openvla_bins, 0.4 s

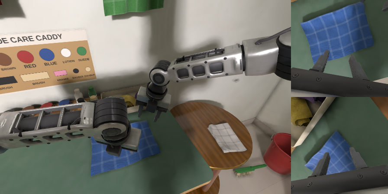R 9 76 556, -19 70 69, 96 28 -3, 54. L -74 158 445, -4 57 82, 98 20 -9, 54. Base. Head -10 37. Camera 1264, 0 -80 -60

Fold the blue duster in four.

120 124 144 121 105 94 125 158 125 143 105 99 101 125 128 128 128 128 128
